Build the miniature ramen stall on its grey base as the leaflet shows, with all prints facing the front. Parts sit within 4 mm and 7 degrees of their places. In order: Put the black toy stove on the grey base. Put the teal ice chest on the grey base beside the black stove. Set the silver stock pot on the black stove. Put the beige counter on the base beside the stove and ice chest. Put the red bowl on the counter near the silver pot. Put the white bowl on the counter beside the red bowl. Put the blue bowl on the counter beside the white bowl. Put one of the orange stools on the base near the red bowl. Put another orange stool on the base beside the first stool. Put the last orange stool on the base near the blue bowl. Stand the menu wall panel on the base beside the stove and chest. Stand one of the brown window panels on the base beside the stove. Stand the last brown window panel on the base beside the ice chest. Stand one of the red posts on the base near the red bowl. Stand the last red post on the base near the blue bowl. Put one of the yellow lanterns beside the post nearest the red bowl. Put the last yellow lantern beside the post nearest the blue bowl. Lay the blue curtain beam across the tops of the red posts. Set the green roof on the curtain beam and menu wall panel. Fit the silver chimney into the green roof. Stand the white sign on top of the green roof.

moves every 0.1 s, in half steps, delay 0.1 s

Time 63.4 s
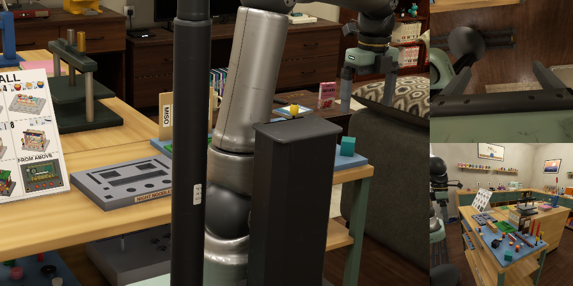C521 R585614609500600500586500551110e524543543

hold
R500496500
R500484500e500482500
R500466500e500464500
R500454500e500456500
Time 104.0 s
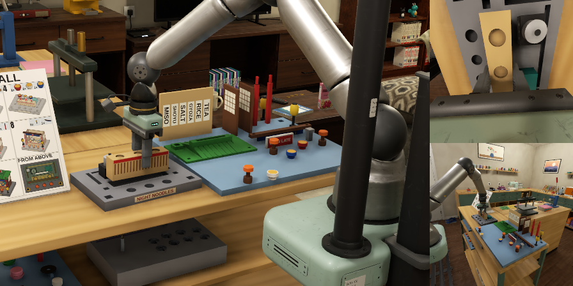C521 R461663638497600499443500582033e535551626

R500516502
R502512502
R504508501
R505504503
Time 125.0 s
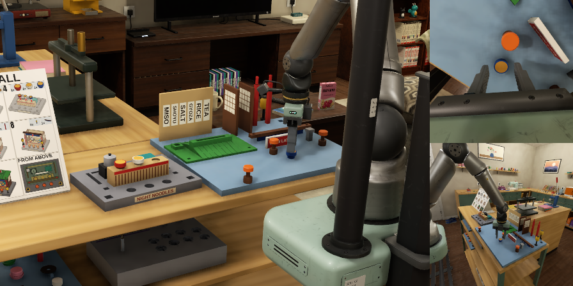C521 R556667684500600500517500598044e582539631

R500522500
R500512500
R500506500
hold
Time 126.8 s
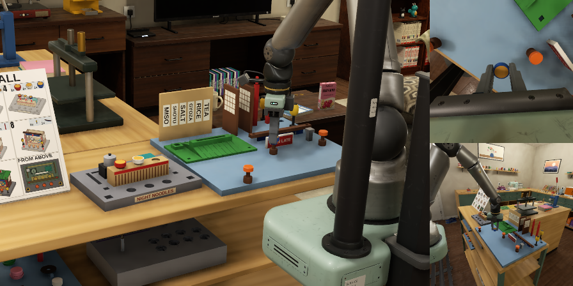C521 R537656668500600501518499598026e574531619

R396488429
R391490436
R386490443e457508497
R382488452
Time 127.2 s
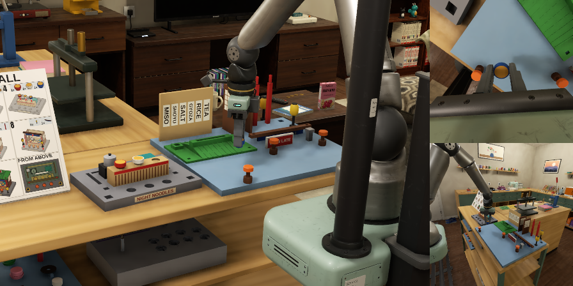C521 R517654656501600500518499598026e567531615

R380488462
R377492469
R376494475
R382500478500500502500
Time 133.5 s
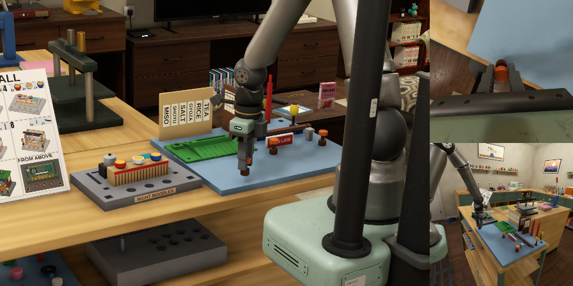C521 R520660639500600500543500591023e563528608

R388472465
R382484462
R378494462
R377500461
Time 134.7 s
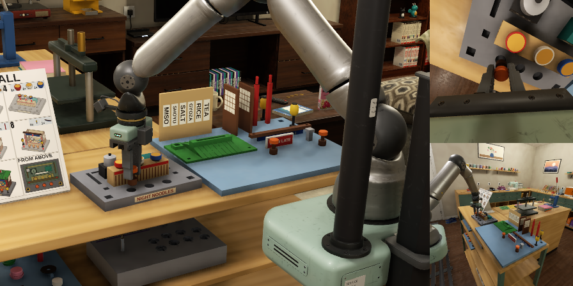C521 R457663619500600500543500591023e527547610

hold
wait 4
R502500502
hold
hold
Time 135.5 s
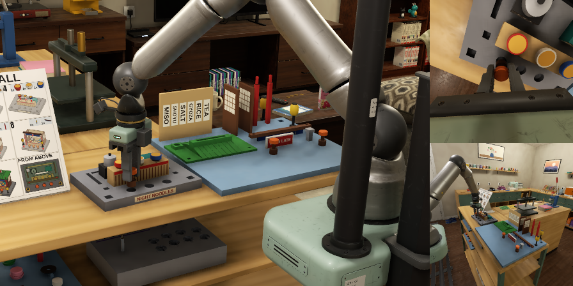C521 R457664620500600500542500591023e527547610

hold
R500506500
R498514500
R498516500
R500512500
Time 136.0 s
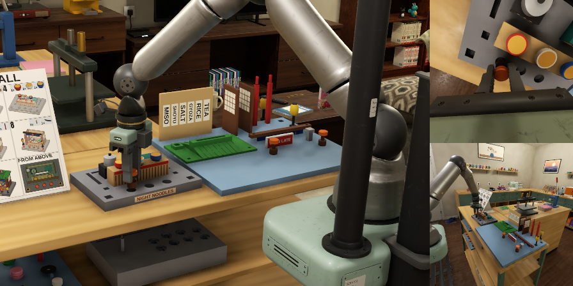C521 R457666620500600500542500591023e525548610

R500512498
R500516498
R500520500
R500514502
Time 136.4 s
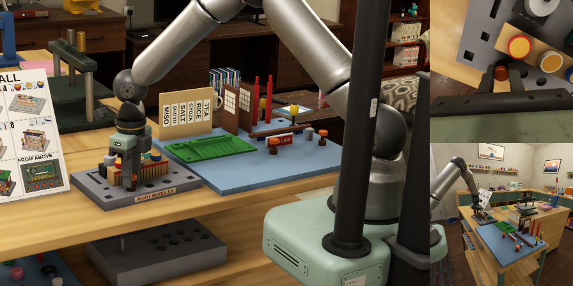C521 R457668619500600500542500591023e524550611

R500508500
hold
hold
R500504500500500500514
hold
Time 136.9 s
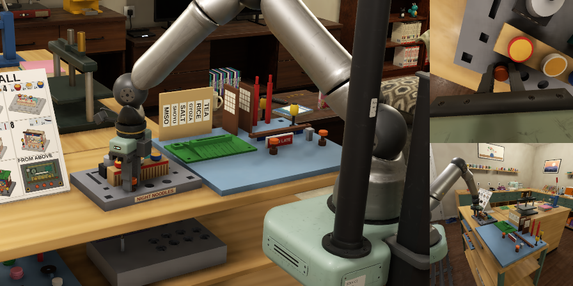C521 R457670620500600500542500591023e524550611

hold
hold
hold
hold
R500478500
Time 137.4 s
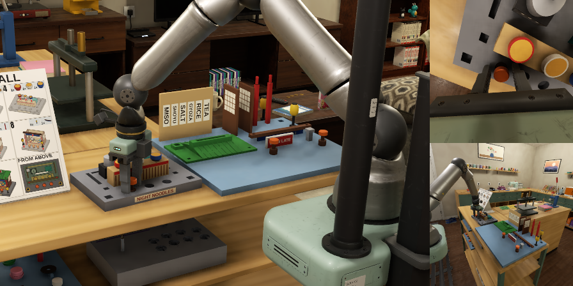C521 R457670620500600500542500591037e523551611

R502456502
R507444507
R519442515
R545446537500498500500
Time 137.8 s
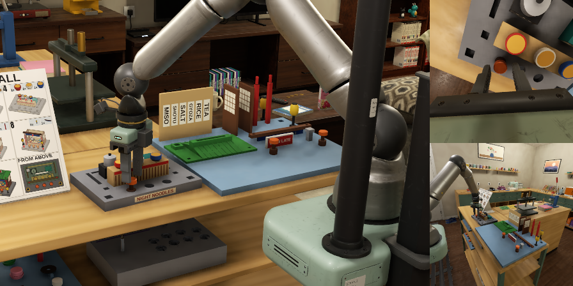C521 R458661621500600500542500591037e530545610

R573454560
R590466574500498500500
R597480577500496500500
R597490578498494498500
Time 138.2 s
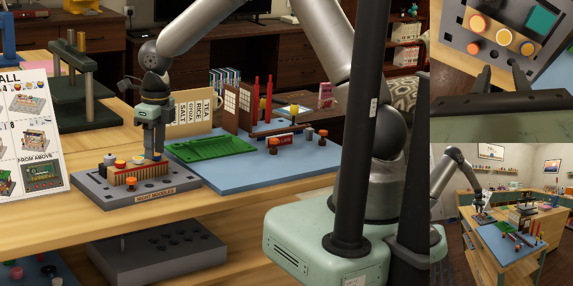C521 R475652634499600501541500591037e545536612

R597494580500494498504
R600496582500496500500
R601496580500496500500
R599498580500496498500
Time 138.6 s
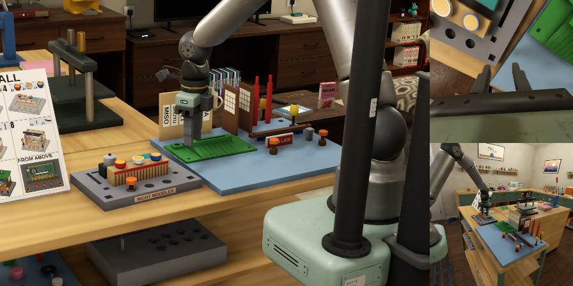C521 R497651652499600500537501593037e558533616

R597498578500494498500
R599498580500494500500
R599500580500496500500e549504526
R597506580500496498500e546510533
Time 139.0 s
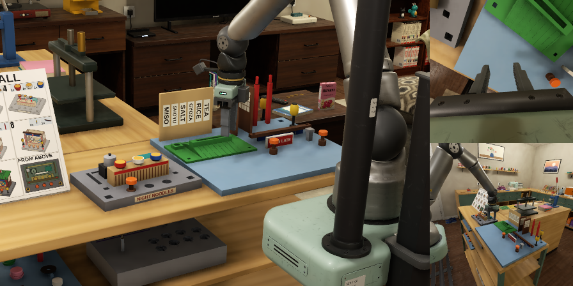C521 R519650669499600499533501594041e568533620

R597514580502496498500
R590524574502496500500
R578534562
R554542541
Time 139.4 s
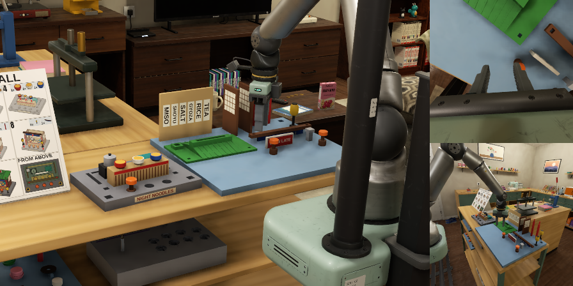C521 R539654686500600500530500595041e576537629

R526540522
R510524508
hold
hold
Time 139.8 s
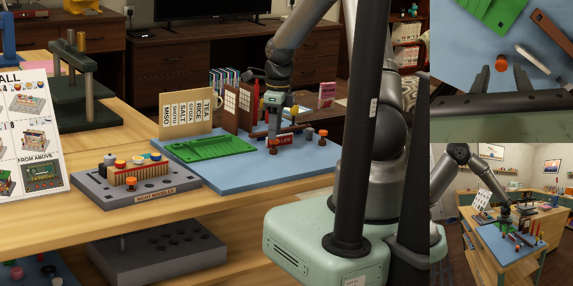C521 R545661690500600500530500595041e577540633

hold
hold
hold
R500526500
R500548500
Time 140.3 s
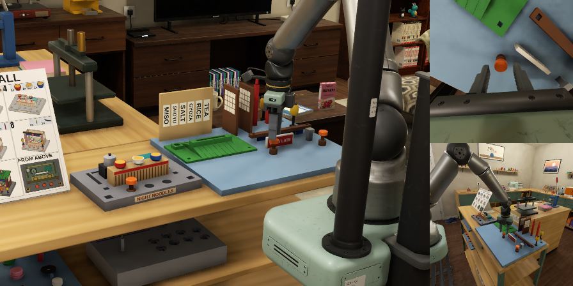C521 R545661690500600500530500595041e577540633

R498540500
R498516498
R500504500
hold
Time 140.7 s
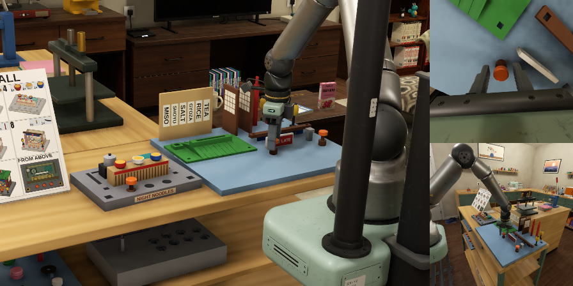C521 R545668690500600500531500595041e576544637

R500500500
R500500500500500500460
R500500500
hold
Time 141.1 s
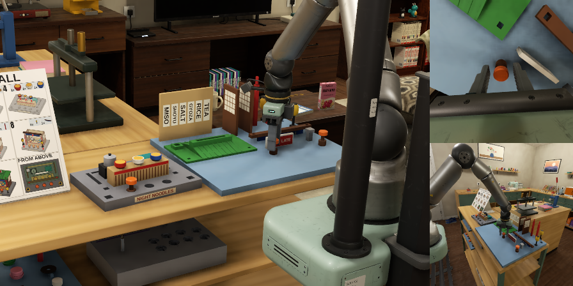C521 R545668690500600500531500595025e576544637

hold
hold
hold
R495478497
R486458488
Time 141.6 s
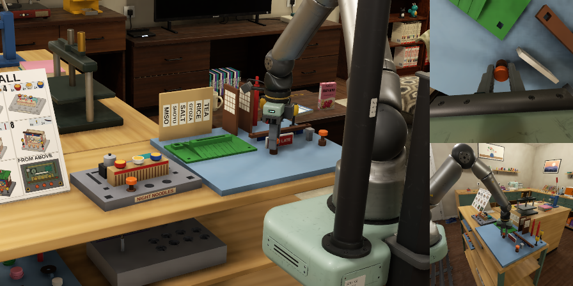C521 R545667690500600500531500595023e576543636

R462450468
R438454450
R422464436
R412474428
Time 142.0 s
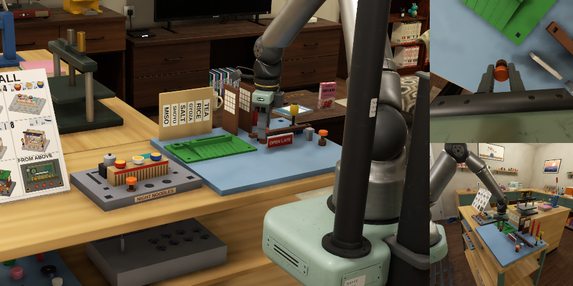C521 R532657680500600500531500595023e571536626

R410484424
R410488424
R410492424
R410494426
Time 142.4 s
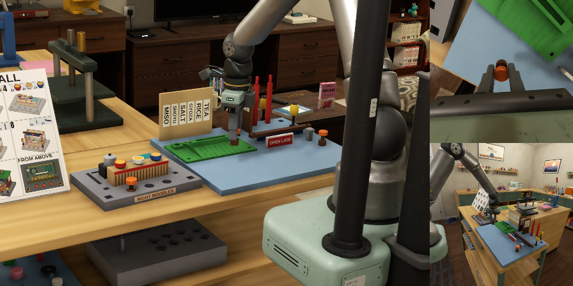C521 R515654665500600500531500595023e565534621

R410496426
R408496425
R408498425
R410500426
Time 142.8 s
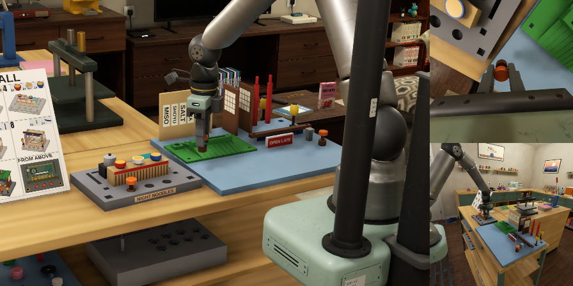C521 R492653647500600500531500595023e552535615

R410506426
R410514426e446522493
R419524433
R433534445
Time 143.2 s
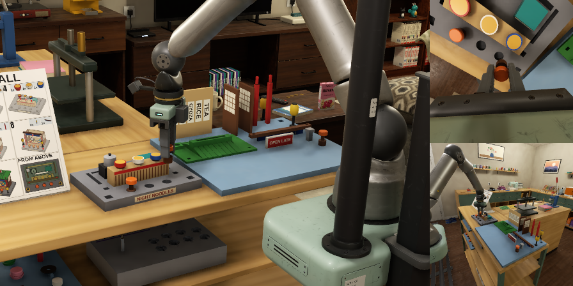C521 R475655633500600500531500595023e543538613

R459540464
R481538485
R495524497
hold
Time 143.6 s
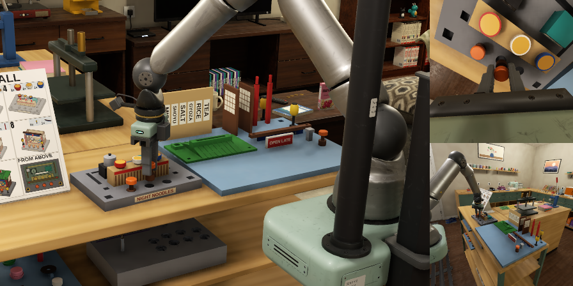C521 R467663626500600500531500595023e533544613

hold
hold
R498506500
R498514500
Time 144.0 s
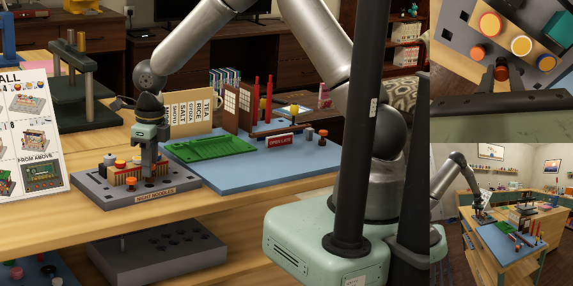C521 R467664626500600500531500595023e533544613

R500516500
R500512500
R500512500
R500516502
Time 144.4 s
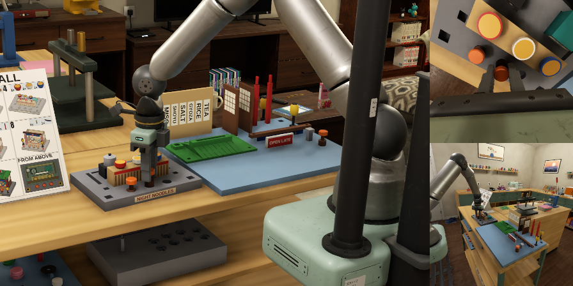C521 R467667626500600500530500595023e531545614

R500518502
R500516500
hold
hold
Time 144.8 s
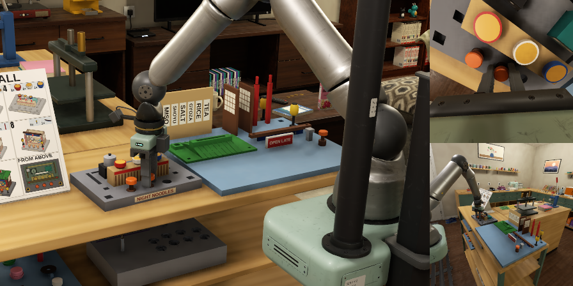C521 R467670626500600500531500595023e530547614

R500502500500500500514
hold
hold
hold
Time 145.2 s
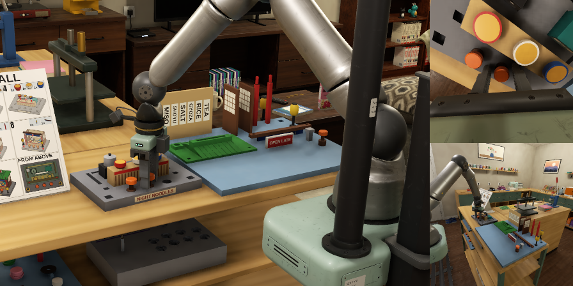C521 R467670626500600500531500595037e530547614

R500500500
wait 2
R500482500
R502460502
R505448503
R512446510
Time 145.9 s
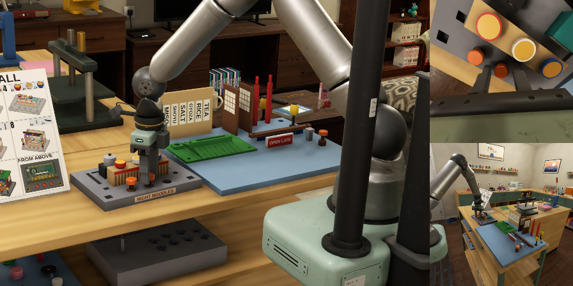C521 R467666626500600500530500595037e532545614

R535448528
R565452546
R582464561
R591478567
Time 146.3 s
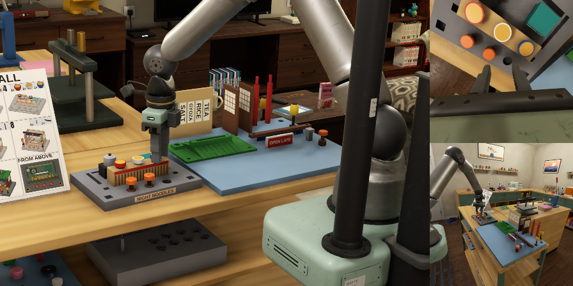C521 R475655632500600500531500595037e542538612

R594488571
R596492571500500500504
R596496571
R596498571
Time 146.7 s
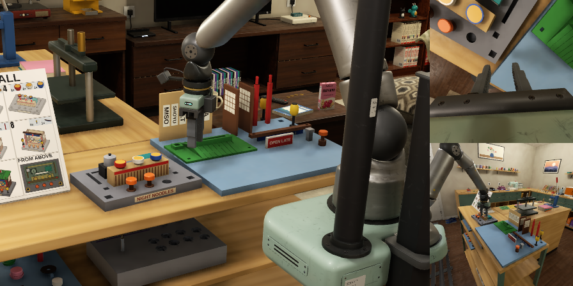C521 R495651648499600500530500595039e555533614

R594498571
R596498571
R596498571
R596498571
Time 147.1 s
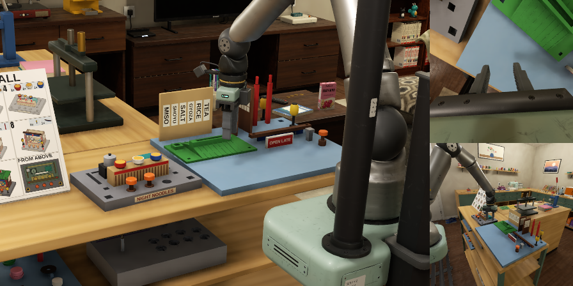C521 R517651663499600500530500595041e566531616

R596498571
R596500571
R596500571e545512527
R596498571
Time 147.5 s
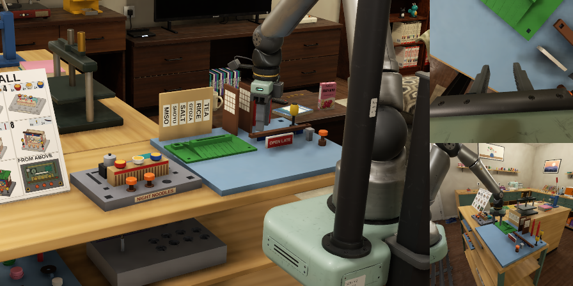C521 R540650681499600500530501595041e577533622

R596500571
R594504571
R594508571
R593514569
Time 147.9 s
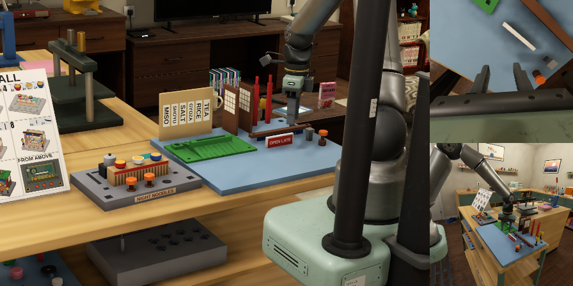C521 R559650694499600500530501595041e584536627

R586526562
R572536552
R547538534
R523536518
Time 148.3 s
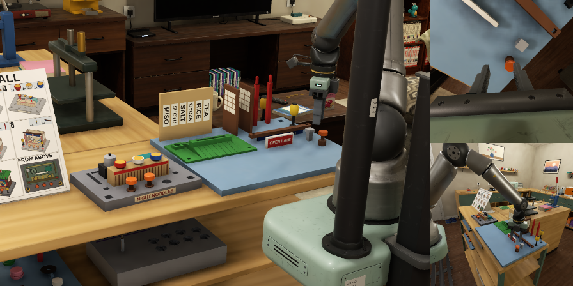C521 R579657709499600499531501595041e593545638

R507522507
hold
hold
hold
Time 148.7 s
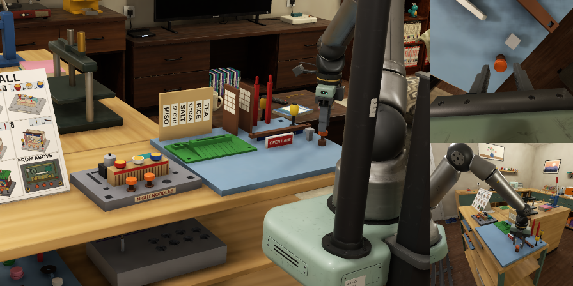C521 R581661710500600500530500595041e594547640

hold
hold
hold
R498500500
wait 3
R500526498
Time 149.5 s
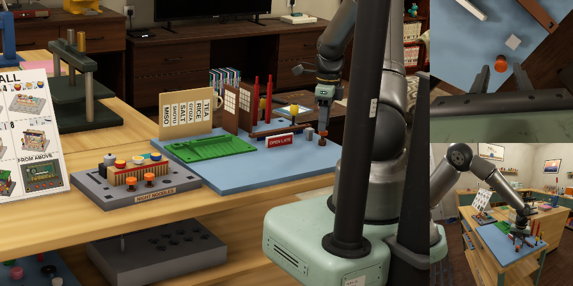C521 R580661710500600500530500595041e593547640

R500550498
R500542500
R502518500
hold
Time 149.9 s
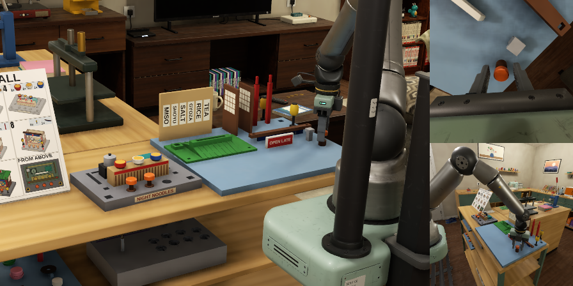C521 R581668710500600500530500595041e593550643

hold
R500500500500500498460
hold
R500500500500500500500
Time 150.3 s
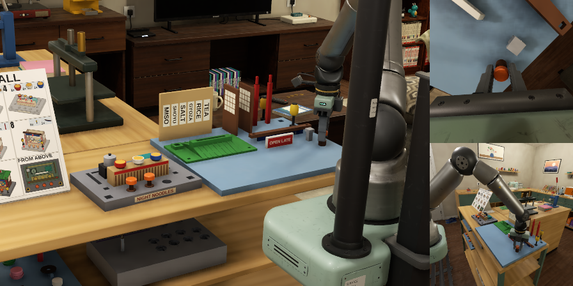C521 R581668710500600500530500595023e593550643

R500500500
hold
hold
R495480497
R486458490
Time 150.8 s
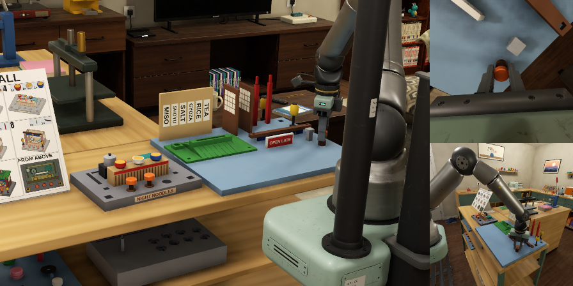C521 R580668710500600500531500595023e593549642

R462450470
R436458450
R416468439
R409480433
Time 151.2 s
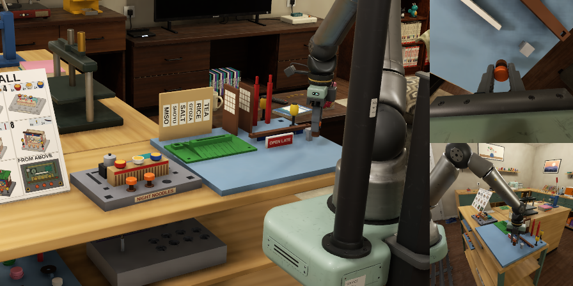C521 R570658702500600500531500595023e587541634

R407490431
R406494429
R404498429
R404500429
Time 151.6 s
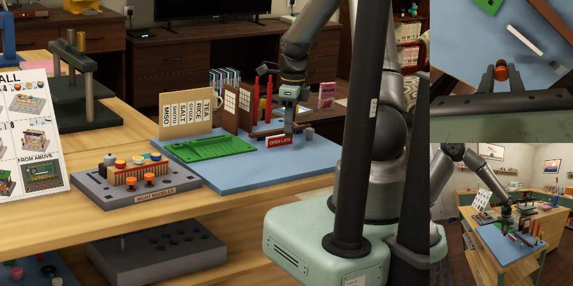C521 R549656687500600500531500595023e577536626

R406502429
R406502429
R405500431
R404500429
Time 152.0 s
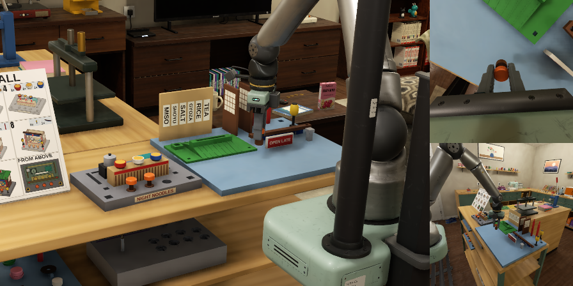C521 R528656671500600500531500595023e567534621

R406500429e461500485
R406502429e461502486
R406502429
R404502429
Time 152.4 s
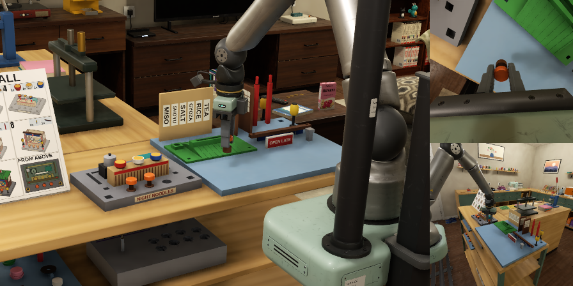C521 R510656658500600500531500595023e560534618

R405506431
R407510431
R414514436
R425520444
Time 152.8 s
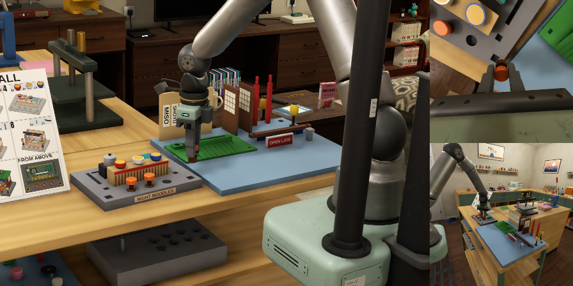C521 R489658642501600500531500595023e548536615

R449526462
R472528479
R488518492
hold
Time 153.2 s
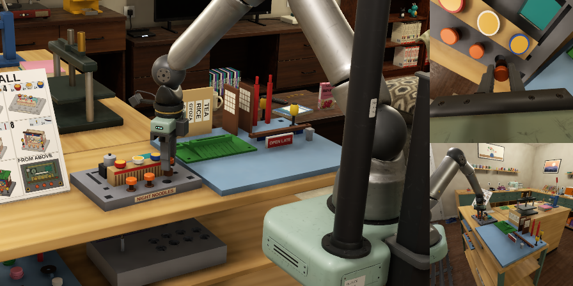C521 R477664633501600500531500595023e538541614

hold
hold
R500506500
R500514500
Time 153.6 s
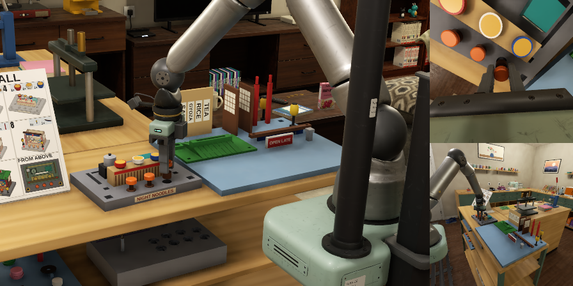C521 R477664633500600500531500595023e538542614

R500514500
R500512500
R500514500
R500516502
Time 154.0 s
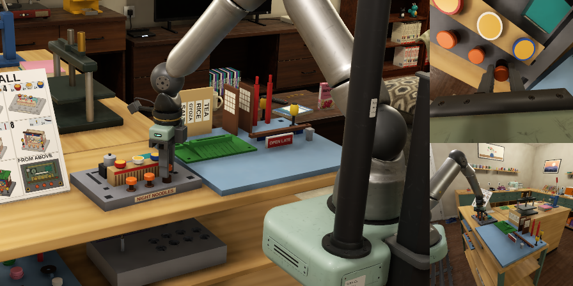C521 R477667633500600500531500595023e536543615

R500516502
R500514500
R500510500
hold
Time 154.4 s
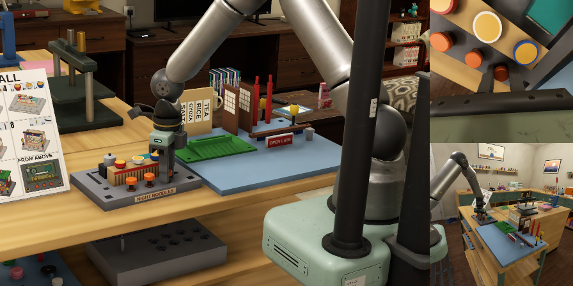C521 R477670633500600500531500595023e535544616

hold
R500504500500500500514
hold
hold
hold
